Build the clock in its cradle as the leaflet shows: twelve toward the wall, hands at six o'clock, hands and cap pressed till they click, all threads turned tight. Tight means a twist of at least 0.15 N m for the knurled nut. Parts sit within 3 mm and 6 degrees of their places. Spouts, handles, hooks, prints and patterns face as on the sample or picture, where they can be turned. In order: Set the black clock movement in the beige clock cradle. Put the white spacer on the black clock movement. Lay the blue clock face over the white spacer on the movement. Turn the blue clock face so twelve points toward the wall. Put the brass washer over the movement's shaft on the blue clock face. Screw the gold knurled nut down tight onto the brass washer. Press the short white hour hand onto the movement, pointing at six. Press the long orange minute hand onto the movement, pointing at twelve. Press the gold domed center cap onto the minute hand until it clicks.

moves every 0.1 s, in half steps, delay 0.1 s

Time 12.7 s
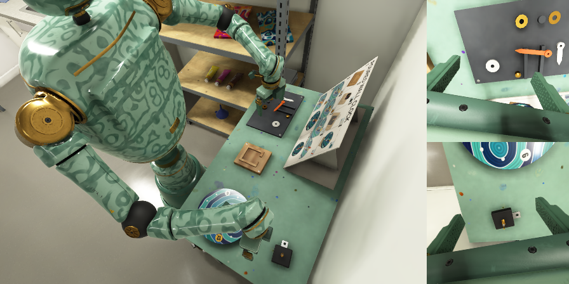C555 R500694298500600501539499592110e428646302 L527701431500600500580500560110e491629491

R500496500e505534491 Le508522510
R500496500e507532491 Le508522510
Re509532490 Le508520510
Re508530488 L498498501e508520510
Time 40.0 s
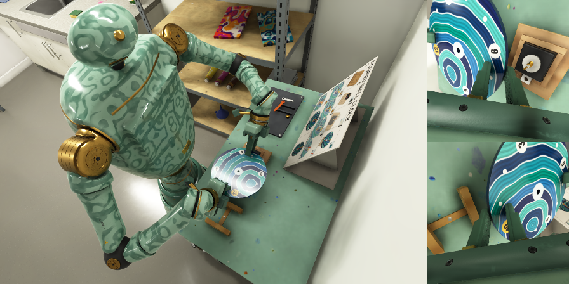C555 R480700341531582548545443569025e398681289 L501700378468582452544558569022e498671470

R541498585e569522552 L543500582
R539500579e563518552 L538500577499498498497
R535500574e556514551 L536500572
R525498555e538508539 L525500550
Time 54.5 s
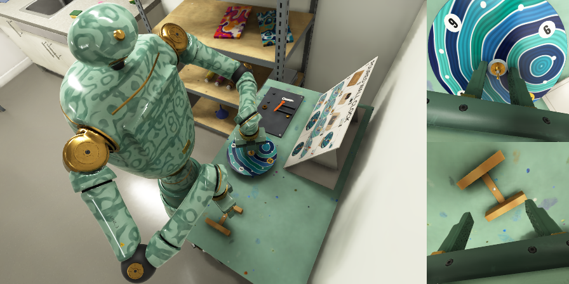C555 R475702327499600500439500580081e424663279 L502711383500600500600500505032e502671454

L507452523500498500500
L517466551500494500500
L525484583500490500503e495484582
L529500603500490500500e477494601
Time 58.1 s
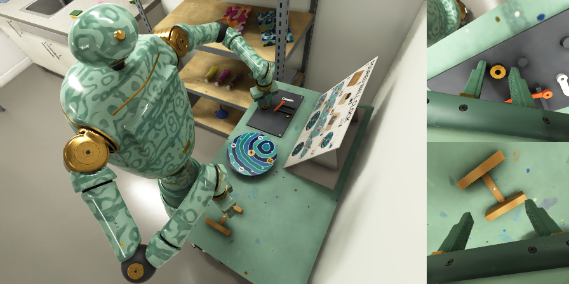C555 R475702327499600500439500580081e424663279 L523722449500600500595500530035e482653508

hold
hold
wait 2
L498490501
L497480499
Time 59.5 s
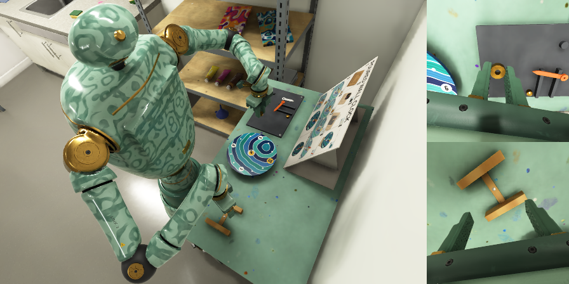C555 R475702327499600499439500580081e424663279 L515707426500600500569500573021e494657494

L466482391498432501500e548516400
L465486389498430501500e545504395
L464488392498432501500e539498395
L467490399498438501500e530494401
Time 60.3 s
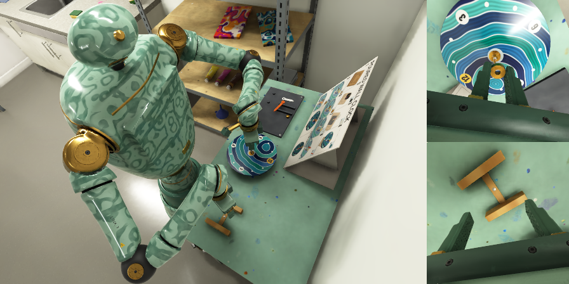C555 R475702327499600500439500580081e424663279 L502701384500600500489500599021e510659455

hold
hold
L498502501500496500500
L498506501500490500500
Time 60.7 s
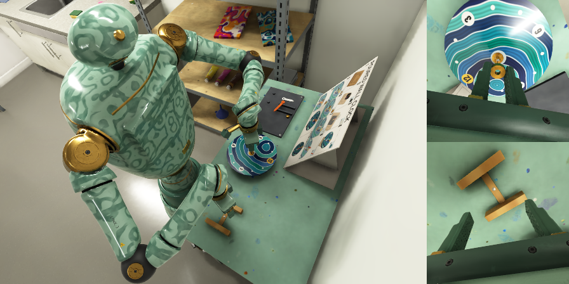C555 R475702327499600500439500580081e424663279 L502701383500600500486500599021e510659454

L500510500500484500500
L500512500500480500500
L498510501500484500500
L498510501500492500500
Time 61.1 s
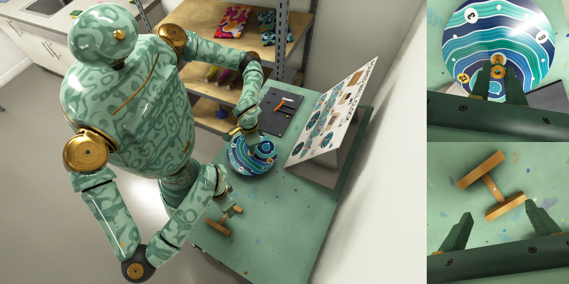C555 R475702327499600500439500580081e424663279 L502703383500600500474500597021e510659455

L499514503500496500500
L500516500
L500518500
L498518501
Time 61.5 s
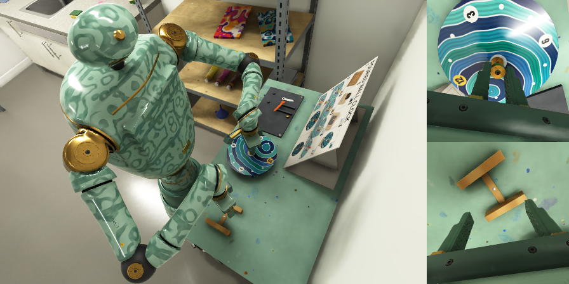C555 R475702327499600500439500580081e424663279 L502707383500600500471500596021e509661455

L500518500e488520503
L500516500
L500510500499500498500
L498506501
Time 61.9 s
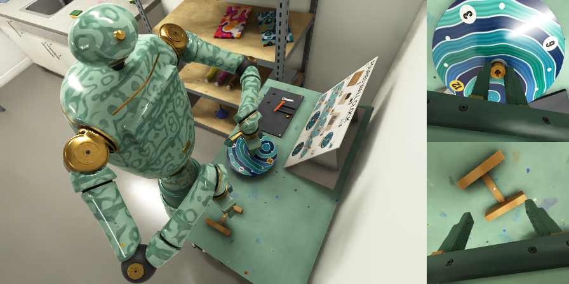C555 R475702327499600500439500580081e424663279 L502711383500600500471500596021e507664455

hold
hold
L500502500500524500500
L500502500500552500500
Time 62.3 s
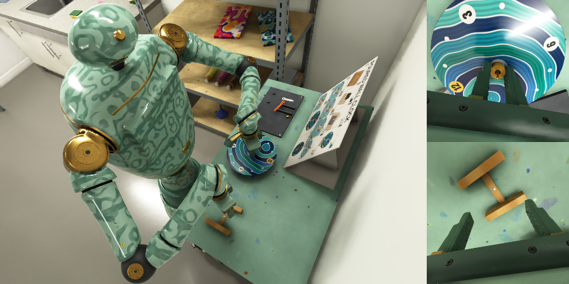C555 R475702327499600500439500580081e424663279 L502711383500600500473500596021e506665455

L501502502500582500500e490514502
L499502503500604500500
L499502503500614500500
L499502503500616500500e486516502
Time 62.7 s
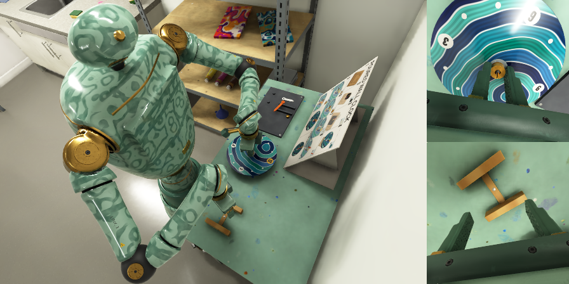C555 R475702327499600500439500580081e424663279 L502711384500600500539500592021e505667455

L501502502500614500500
L500502500500614500500e487518499
L500502500500616500500
L500502500500616500500e487516499
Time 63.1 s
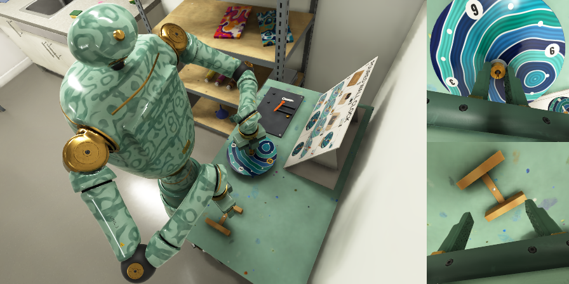C555 R474702327499600500439500580081e424663279 L502711384500600500596500529021e503670455

L500502500500614500500
L498502501500614500500e483518496
L498502501500616500500
L498502501502616499500e484518493
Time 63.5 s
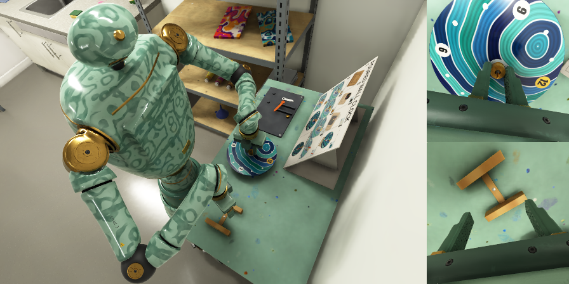C555 R475702327499600500439500580081e424663279 L502711384500600499584500445021e500673454

L498502501502614499500
L498502501500614500500e498502501
L498502501500616500500
L498502501502614499500
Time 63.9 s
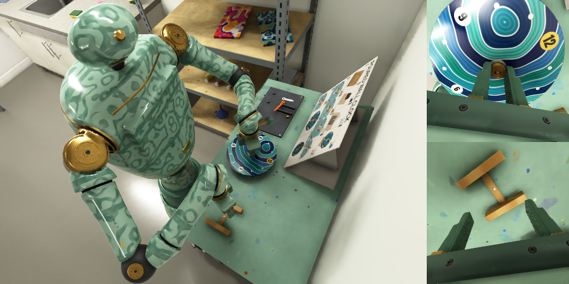C555 R475702327499600500439500580081e424663279 L502711384500600499511499401021e498675454

L498502501501614497500e500500500
L498502501499614498500
L498502501502614499500e500500500
L498502501502616499500
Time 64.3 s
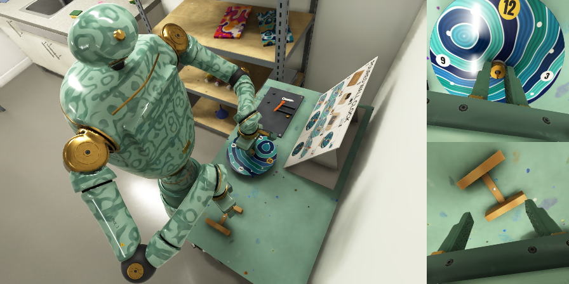C555 R475702327499600500439500580081e424663279 L502711383500600499432499427021e498675454

L498502501500616500500
L499502503499614498500e501500502
L499502503501616497500
L499502503502612499500
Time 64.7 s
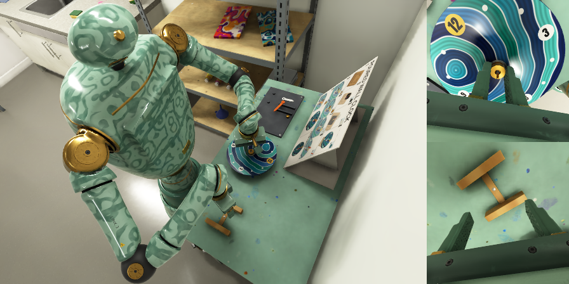C555 R475702327499600500439500580081e424663279 L502711383500600499400500506021e498675453

L500502500500590500500
L500502500500566500500
L500502500499536498500
hold
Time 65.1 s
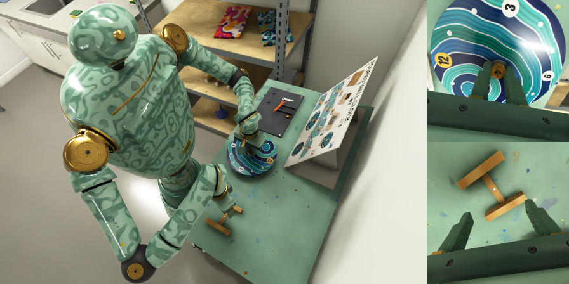C555 R475702327499600500439500580081e424663279 L502711384500600500421500562021e497676453

hold
L500502500500500500512
hold
hold
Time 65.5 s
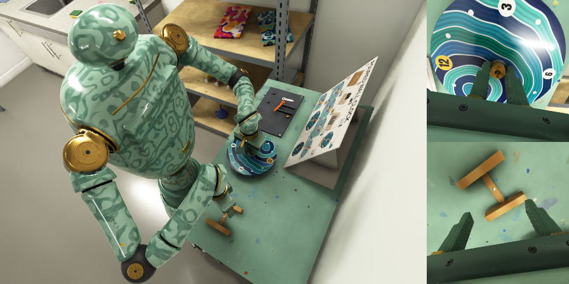C555 R475702327499600500439500580081e424663279 L502711384499600500423499564033e497676453

hold
L498498501499496498500
L498498501499476498500e496502502
L500500500500450500500
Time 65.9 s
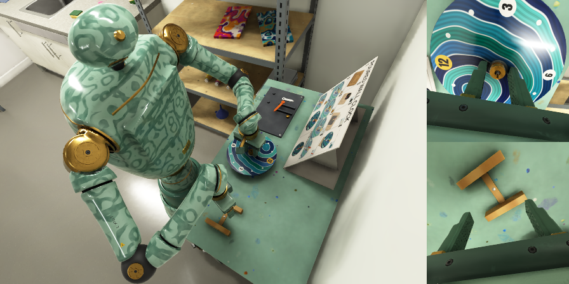C555 R475702327499600500439500580081e424663279 L502711384500600500421500561033e497676453

L500500500498418501500
L501500502498394501500e513486505
L501498502500388500500
L500498500500386500500e512486504
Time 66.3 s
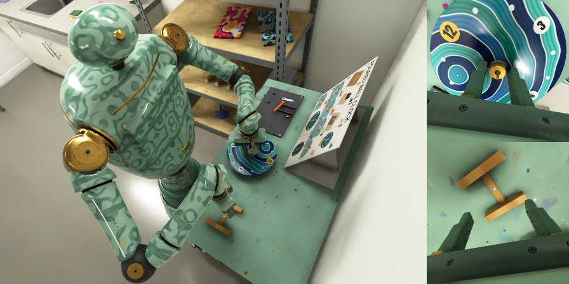C555 R475702327499600500439500580081e424663279 L502712384500600500400500498033e498674454

L500498500498386501500
L498500501498384501500
L500500500500384500500e512488502
L500500500500384500500
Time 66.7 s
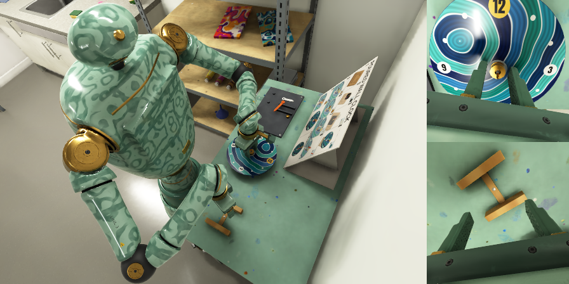C555 R475702327499600500439500580081e424663279 L502712384500600499438500421033e501671455

L500498500500384500500
L499498503498386501500e508488503
L498498501498386501500
L498500501498386501500
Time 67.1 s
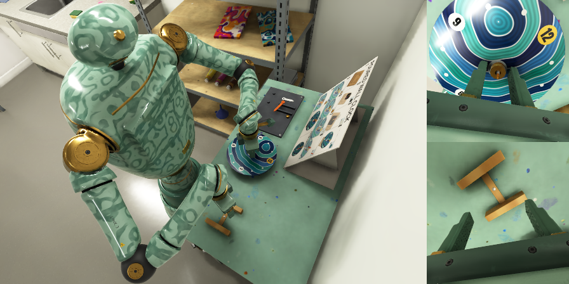C555 R475702327499600500439500580081e424663279 L502712384500600499522499402033e504668455

L500500500501384502500e509490501
L500500500501384502500
L498498501500384500500
L499498503500386500500e505490502
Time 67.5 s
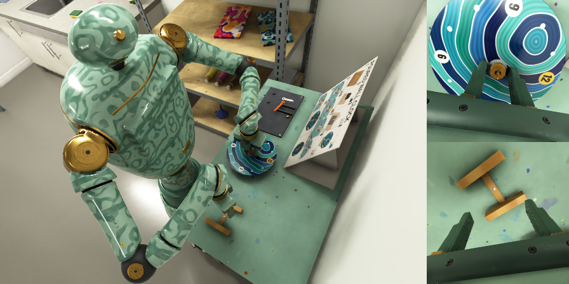C555 R475702327499600500439500580081e424663279 L502712384500600500590500456033e506665456

L498500501498386501500
L497500499498384501500
L499498498498384501500
L500498500500386500500e506492500
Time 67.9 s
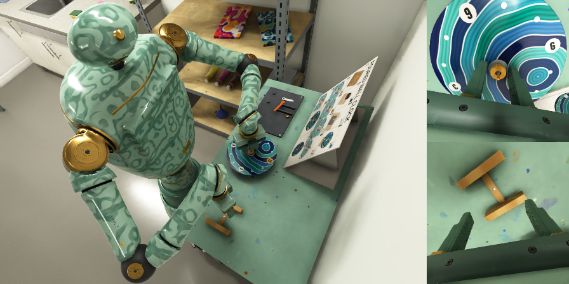C555 R475702327499600500439500580081e424663279 L502712384500600500591500541033e507663456

L500500500500386500500
L500500500498384501500
L500498500498384501500e505490502
L498498501498388501500
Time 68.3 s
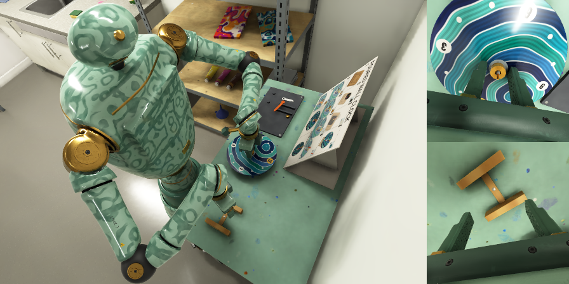C555 R475702327499600500439500579081e424663279 L502712384500600500525500597033e509660456

L498500501500410500500
L500500500501434502467
L500498500500464500500
hold
